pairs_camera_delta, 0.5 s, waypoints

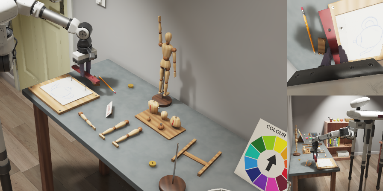R -285 -111 1936, -6 83 55, -73 34 -59, 22. Base. Camera 1056, 6 -84 -54

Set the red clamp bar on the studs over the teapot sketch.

position x=-34 y=+21 z=-8 rotation rx=+0.0 ry=-0.4 rz=-0.3 grip=-22 | base forward=+0 left=+0 turn_left=+0.0
